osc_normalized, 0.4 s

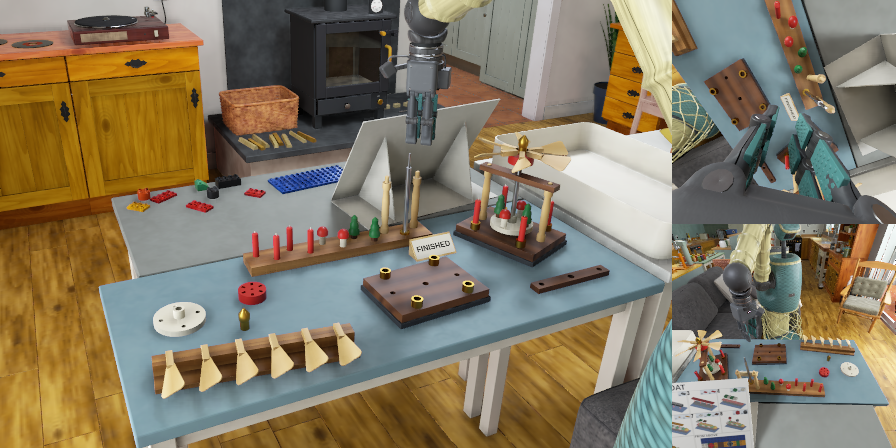R 751 -512 287, -1 0 -100, 36 -93 0, 25. Base. Camera 126 570 705, 55 -71 -45, -79 -62 1

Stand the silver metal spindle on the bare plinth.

[0.351, -0.234, -0.218, 0.005, 0.005, 0.226, 0.55, 0.000, 0.000, 0.000]
